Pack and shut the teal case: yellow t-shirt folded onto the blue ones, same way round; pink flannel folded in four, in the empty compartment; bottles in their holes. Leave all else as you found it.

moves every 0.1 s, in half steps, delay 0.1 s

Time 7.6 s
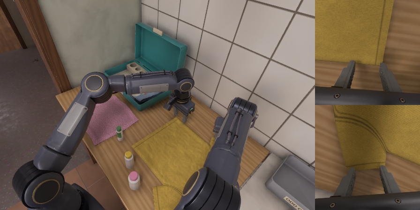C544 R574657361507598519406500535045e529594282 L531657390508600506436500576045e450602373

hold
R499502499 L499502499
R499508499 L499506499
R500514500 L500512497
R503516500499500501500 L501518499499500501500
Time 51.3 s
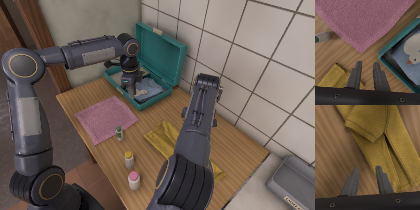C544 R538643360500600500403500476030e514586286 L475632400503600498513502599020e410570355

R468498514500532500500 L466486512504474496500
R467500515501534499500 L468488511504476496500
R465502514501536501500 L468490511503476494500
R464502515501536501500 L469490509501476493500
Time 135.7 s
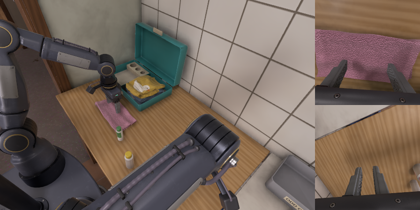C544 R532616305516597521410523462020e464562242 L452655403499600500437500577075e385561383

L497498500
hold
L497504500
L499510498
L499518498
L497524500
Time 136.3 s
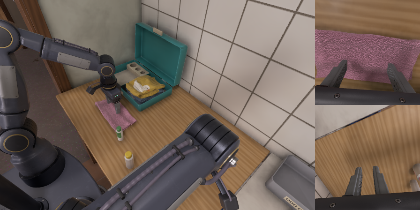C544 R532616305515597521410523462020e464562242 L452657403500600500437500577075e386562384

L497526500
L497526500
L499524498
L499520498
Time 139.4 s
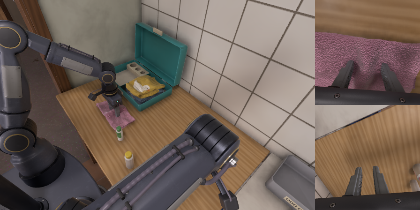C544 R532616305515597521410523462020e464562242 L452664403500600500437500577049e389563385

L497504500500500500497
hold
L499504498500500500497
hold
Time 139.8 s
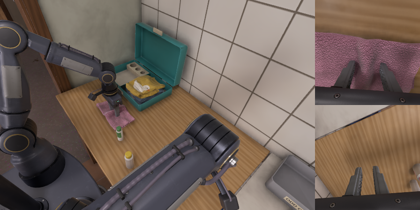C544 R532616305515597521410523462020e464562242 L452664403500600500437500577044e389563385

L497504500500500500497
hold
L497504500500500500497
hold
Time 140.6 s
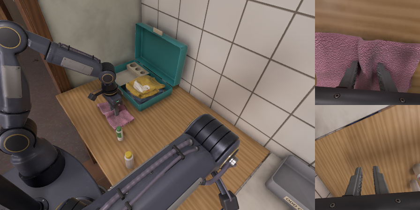C544 R532616305515597521410523462020e464562242 L452664403500600500437500577033e389563385

L497504500500500500497
hold
L499504498500500500497
hold
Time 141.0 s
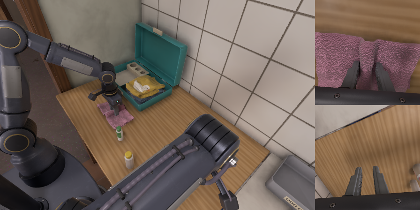C544 R532616305515597521410523462020e464562242 L452664403500600500437500577028e389563385

L497504500500500500497
hold
L496504498500500500497
hold
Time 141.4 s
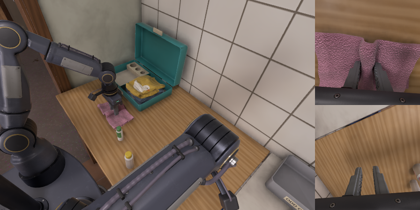C544 R532616305515597521410523462020e464562242 L452664403500600500437500577023e389563385

L497504500498500501497
hold
L497506500500500500497
hold
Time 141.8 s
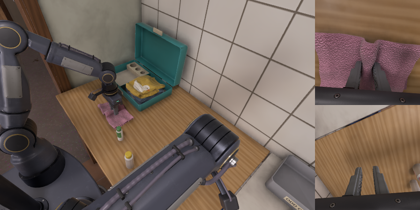C544 R532616305515597521410523462020e464562242 L452664403500600499437500577019e389563385

L497504500
hold
hold
L497504500500500500493
hold
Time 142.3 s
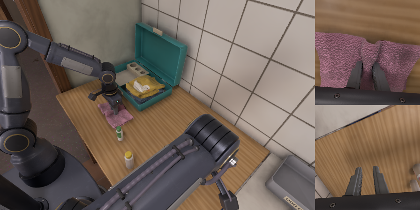C544 R532616305515597521410523462020e464562242 L452664403500600500437500577014e389563385

L497506500501500502495
hold
L497506500500500500496
hold
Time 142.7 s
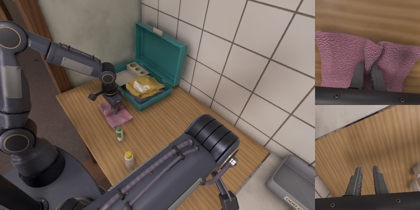C544 R532616305515597521410523462020e464562242 L452664403500600500436500577011e389563385

hold
L496494501
L496480501500498500496
L498468501
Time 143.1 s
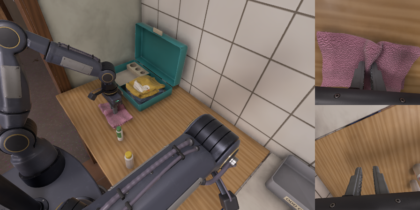C544 R532616305515597521410523462020e464562242 L452662403500600500436500577010e388562385

L500460503500498500497
L498454501500496500500
L498448501500496500500
R499500498 L497448503500496500500
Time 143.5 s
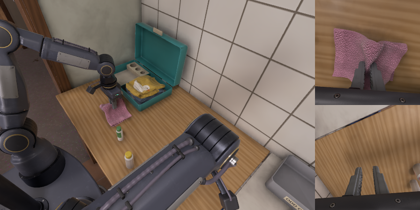C544 R532616305515597521410523462020e464562242 L452653403500600500434500575009e384561382

L498446504500496500500
L498446504500496500500
R497498500 L497448503500496500500
L498454501
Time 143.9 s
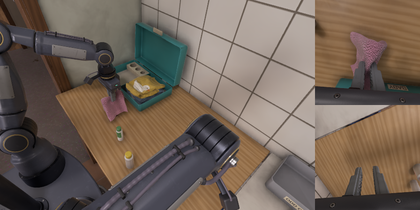C544 R533617305515597521410523462020e464562242 L452641404500600500432500573009e381560380

L498456501500496500500
L498464501
L498472501
L498484501
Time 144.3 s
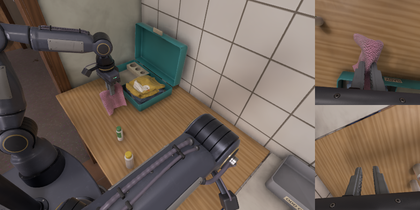C544 R533616305515597521410523462020e464562242 L452633405500600500431500572009e380559379

L497494500500498500500
hold
hold
hold
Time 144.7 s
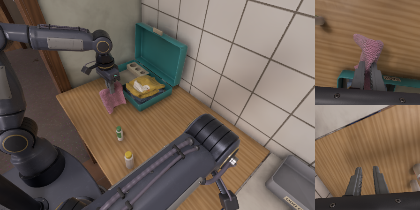C544 R533616305515597521410523462020e464562242 L452633405500600500431500572009e380559379

hold
hold
hold
hold
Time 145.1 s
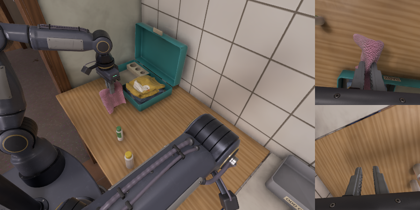C544 R533617305515597521410523462020e464562242 L452633405500600500431500572009e380559379

hold
hold
hold
hold
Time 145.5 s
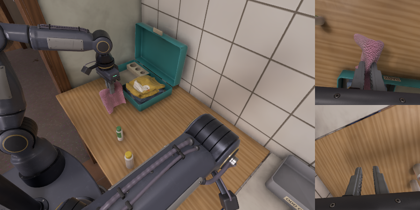C544 R533617305515597521410523462020e464562242 L452633405500600500431500572009e380559379

hold
hold
hold
hold
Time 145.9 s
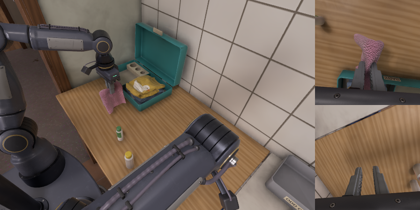C544 R533617305515597521410523462020e464562242 L452633405500600500431500572009e380559379

hold
hold
hold
L491494513502492499500
L485492529502486496500
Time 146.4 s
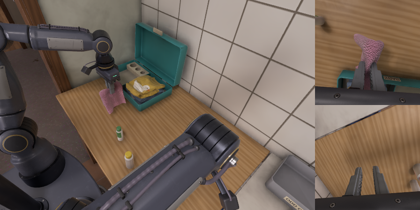C544 R533617305515597521410523462020e464562242 L451633405500600500430500572009e379559379

L480490538503480495500
L480488544503478495500
L478488548502476493500
L478488554503472492500
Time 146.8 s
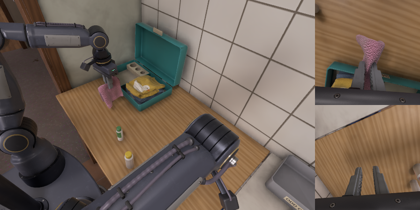C544 R533617305515597521410523462020e464562242 L447630416504600502419502559009e376559379

L480488557503470492500
L480488560503468492500
L484488561505466490497
L488490563505466490500
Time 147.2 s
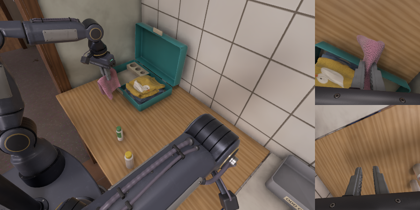C544 R533617305515597521410523462020e464562242 L444628427509599506409506541009e375559380

L493492562505466490500
L496494562505464490500
L502494557504464489500
L506496556504464486500
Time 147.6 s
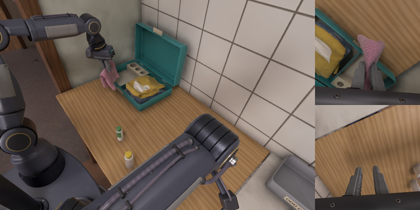C544 R533616305516597521410523462020e464562242 L443627441514598512402512516009e377561382

L513498552503466482500
L517498554502466477500
L520500554502468477500
L523500554500470479500
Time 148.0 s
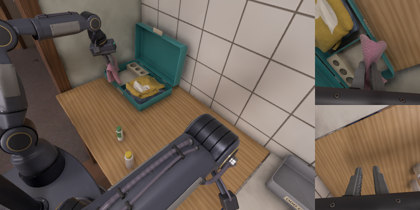C544 R532616305516597521410523462020e464562242 L446627453524596518404526491009e380562386

L526500557500468479500
L526502554502470477500
L528502550502472477500
L529504549501472480500
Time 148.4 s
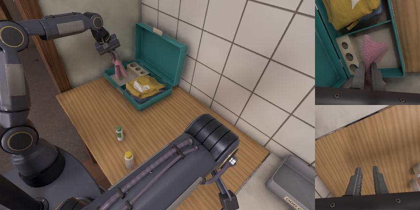C544 R532616305516597521410523462020e464562242 L452627466534591525413540470009e384565391

L531504545500474482500
L531504542500476482500
L528504539501478483500
L527504535503480485500
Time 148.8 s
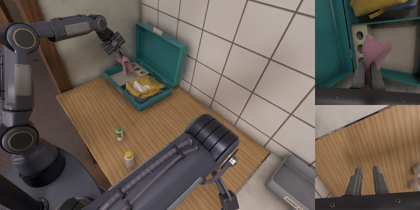C544 R532616305516597521411523462020e464562242 L459628476541586531427551455009e390569395

L525504529502482487500
L521502521501486489500
L513500512500492494500
L503500503500496497500
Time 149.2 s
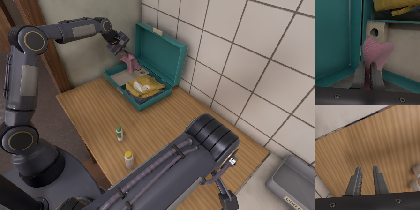C544 R532616305516597521410523462020e464562242 L464630482544582537437557447009e393571397

hold
hold
hold
hold
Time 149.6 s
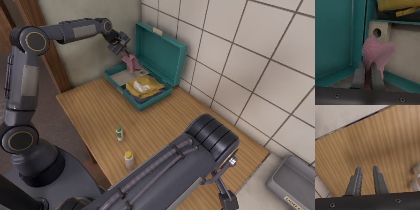C544 R532616305516597521410523462020e464562242 L464630482544582537437557447009e393571397

hold
hold
hold
hold
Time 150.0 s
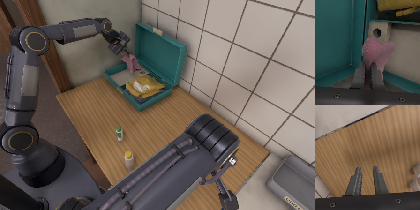C544 R532616305516597521410523462020e464562242 L464630482544582537437557447009e393571397

hold
hold
hold
hold
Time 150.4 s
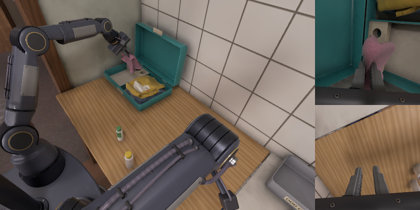C544 R532616305516597521410523462020e464562242 L464630482544582537437557447009e393571397

L509498508
L519498516502500496500
L524500519
L525500520503498497500
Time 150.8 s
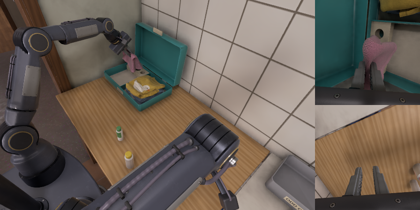C544 R532616305516597521410523462020e464562242 L467630484545581537438558448009e396574400

L528502520505498496500
L528504520503500495500
L524506519503500495500
L520508517503498495500
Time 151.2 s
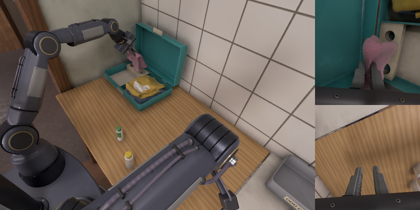C544 R532616305516597521410523462020e464562242 L474631489546580539439560449009e401579403

L515508511505498493500
L509512508506500495500
L503514503
L495520497
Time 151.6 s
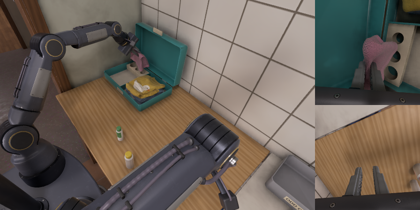C544 R532616305516597521410523462020e464562242 L477634491549577541441564450009e402580404

L489528491500500497500
L484534487e479494503
L481532484
L479530481
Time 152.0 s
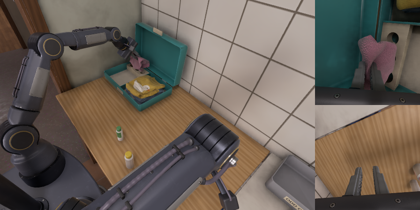C544 R532616305515597521410523462020e464562242 L474641489549577541442564450009e398579404

L479526481500500500500
L479522481498500501500
L480516483498500501500
L477516483498500501500
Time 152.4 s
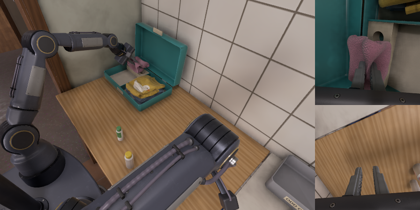C544 R532616305515597521410523462020e464562242 L470646486549577541441563450009e395576403

L476514481498500501500
L477510480
L479510481
L481508484498500501500
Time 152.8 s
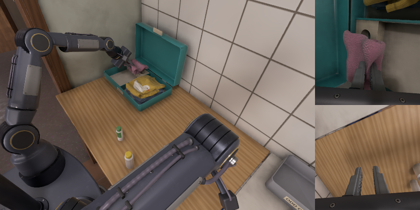C544 R532616305515597521410523462020e464562242 L465650481548578540440562450009e392574401

L483504486
L484502487
L489502494500498500500
L496500498
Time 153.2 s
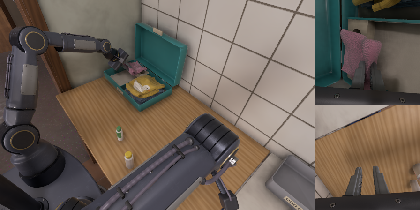C544 R532616305515597521410523462020e464562242 L462651479547579539440562449009e390573400

hold
L499498498
L497498497
L491500492498500501500
L484504487495500504500
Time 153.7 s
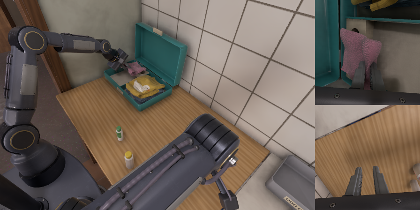C544 R532616305515597521410523462020e464562242 L462651479547579540440561449009e390572400

L479506481494500505500
L476508478495500507500
L473512478494500508500
L473514478492500509500
